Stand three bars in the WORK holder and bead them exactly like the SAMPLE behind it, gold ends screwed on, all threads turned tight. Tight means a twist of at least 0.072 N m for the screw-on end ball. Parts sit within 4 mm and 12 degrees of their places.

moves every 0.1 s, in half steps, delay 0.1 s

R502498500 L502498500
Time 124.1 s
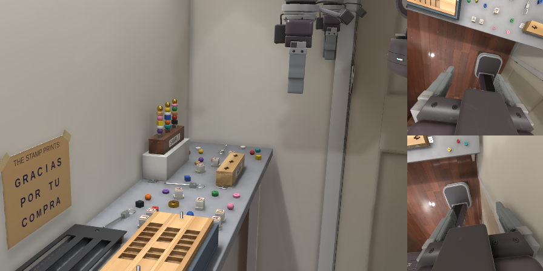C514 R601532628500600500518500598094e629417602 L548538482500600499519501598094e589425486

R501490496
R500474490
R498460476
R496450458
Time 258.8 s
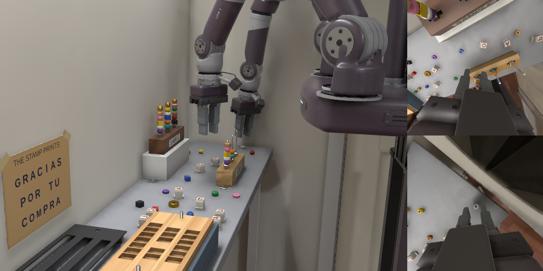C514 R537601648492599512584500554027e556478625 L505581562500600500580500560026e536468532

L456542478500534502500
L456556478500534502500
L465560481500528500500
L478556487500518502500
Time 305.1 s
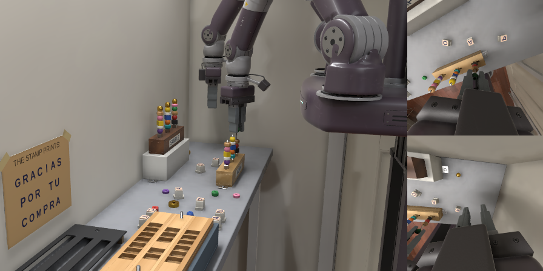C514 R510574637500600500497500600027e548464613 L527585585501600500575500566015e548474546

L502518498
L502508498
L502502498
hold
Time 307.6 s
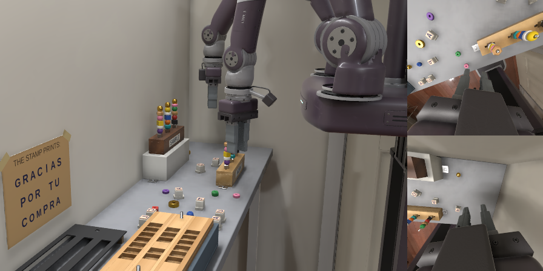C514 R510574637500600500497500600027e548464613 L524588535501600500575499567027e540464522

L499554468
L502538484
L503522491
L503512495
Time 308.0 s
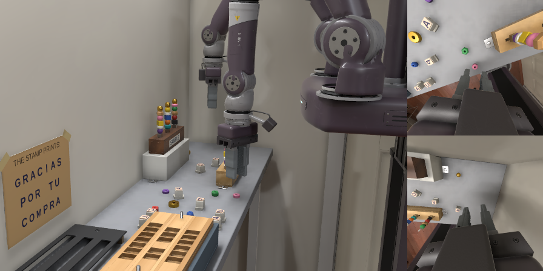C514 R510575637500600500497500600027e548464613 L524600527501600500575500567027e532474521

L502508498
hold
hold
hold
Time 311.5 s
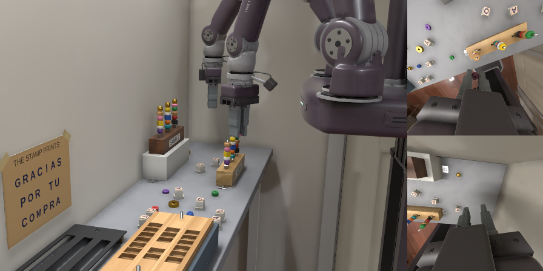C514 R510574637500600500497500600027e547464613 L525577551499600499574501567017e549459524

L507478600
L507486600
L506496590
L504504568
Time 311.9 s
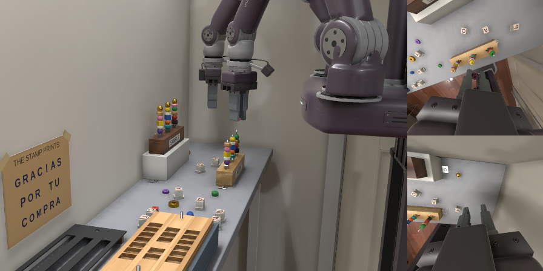C514 R510575637500600500497500600027e547464613 L526572575499600499574501567017e551464537

L503510546
L502512526
L502512512502500500500
L501510504
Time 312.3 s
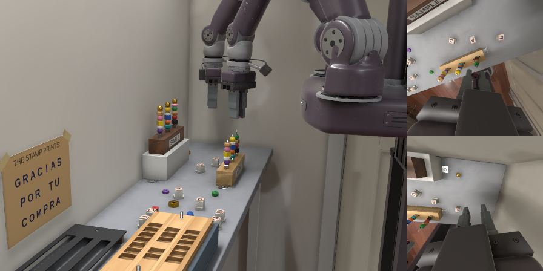C514 R510575637500600500497500600027e548464613 L526574584499600500574501567017e551468541

L500508500
L502506498
hold
L502502498
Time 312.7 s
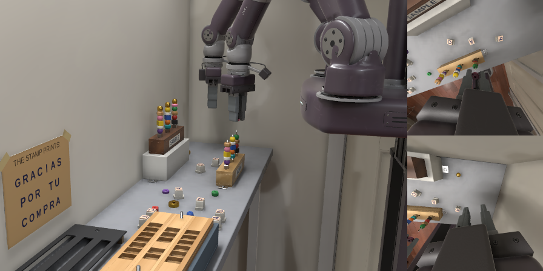C514 R510575637500600500497500600027e548464613 L526576585499600500574500567017e550469542

hold
hold
hold
hold
L503508495
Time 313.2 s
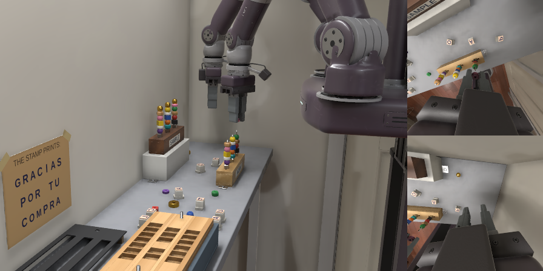C514 R510575637500600500497500600027e548464613 L526576585499600500574500567017e550469542

L503520495
L504524497
L502524500
L502524498
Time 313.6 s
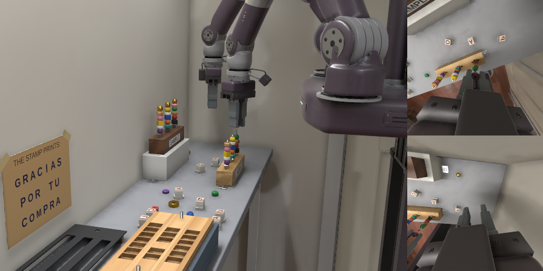C514 R510575637500600500497500600027e548464613 L527581585499600500574500567017e550472543

L502522498
L500514498
L502508498
L502504498
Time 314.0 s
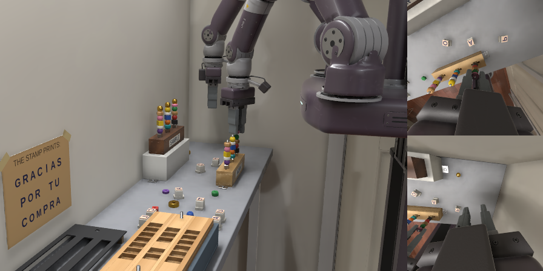C514 R510575637500600500497500600027e548464613 L527585585500600500574500567017e549475545

hold
hold
hold
L502498498500500500510
L502498498500500500509
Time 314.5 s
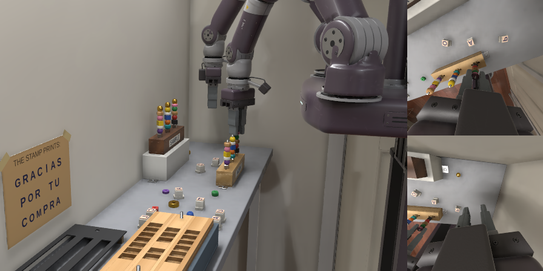C514 R510575637500600500497500600027e548464613 L527586585499600500574500567017e549475545

hold
hold
L502490498
L502474498
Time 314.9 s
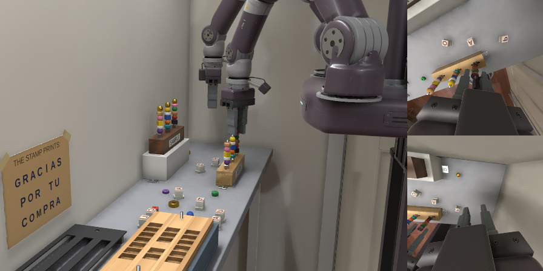C514 R510575637500600500497500600027e548464613 L527586585500600500574500567026e548475545

L498466486500496500500
L493468469500490500500
L483476444500482500500
L473484419500474500500
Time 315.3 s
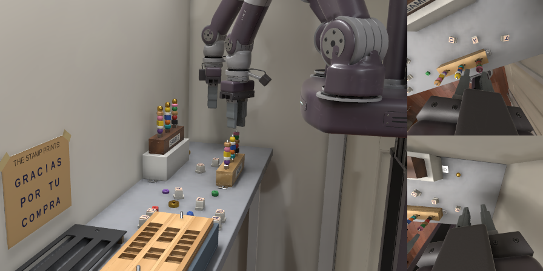C514 R510575637500600500497500600027e548464613 L525579581499600500571500571026e549470542

L469492406500468500500
L468496400498468500500
L466500400498468500500
L466502400498466500500
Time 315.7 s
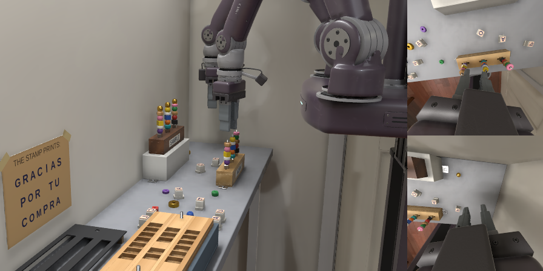C514 R510575637500600500497500600027e547464613 L518578560500600501553500585026e545464531

L468504400498466500500
L468506400498468500500
L468508398498468500500
L466510400498466502500
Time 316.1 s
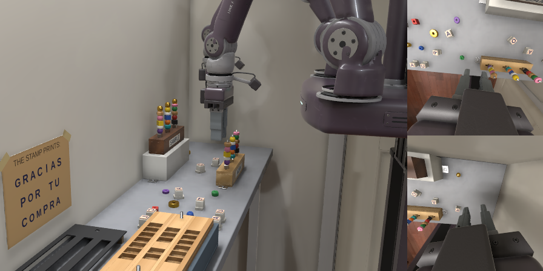C514 R510575637500600500497500600027e548464613 L511579539500600501530499595026e540461519

L466514400498466500500
L468516400498468500500
L469518402498468502500
L469520402498468502500
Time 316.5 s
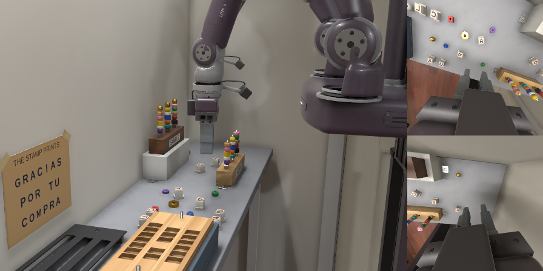C514 R510575637500600500497500600027e548464613 L504582517500600501505499600026e534462508

L469524402498468500500
L469528404498468500500
L470536408498470500500
L472544413498472500500
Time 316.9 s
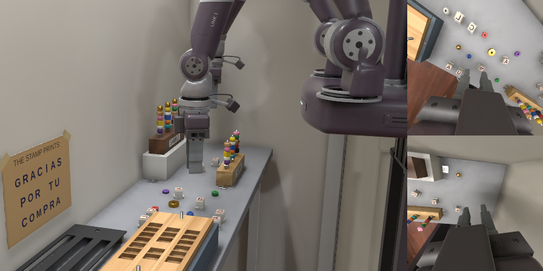C514 R510574637500600500497500600027e548464613 L497588497500600501481499598026e527466496

L477548429498476500500
L484546450496484503500
L491536471496490503500
L498524486
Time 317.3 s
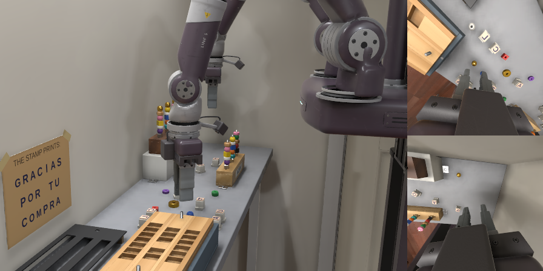C514 R510574637500600500497500600027e548464613 L493598483500600500466500594026e520475486

L499514496
L502508498
hold
L500500500
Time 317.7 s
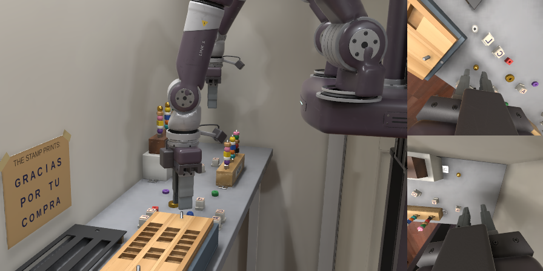C514 R510574637500600500497500600027e548464613 L493601482500600500465500594026e518478485

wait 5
L502500500
hold
hold
hold
L502506502
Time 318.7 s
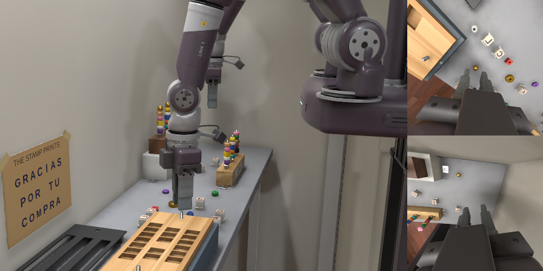C514 R510574637500600500497500600027e548464613 L493602483500600500465500594026e517479485

L500518502
L500530502
L500536500
L502532500
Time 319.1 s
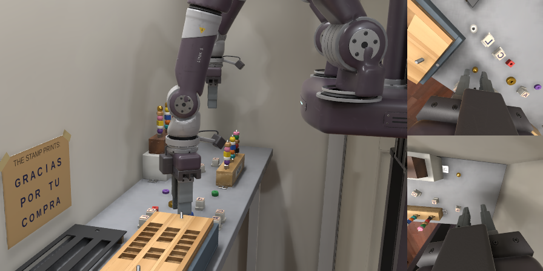C514 R510574637500600500497500600027e548464613 L492606483500600500465500594026e516482485

L502524500
L502516500
L502508500
hold
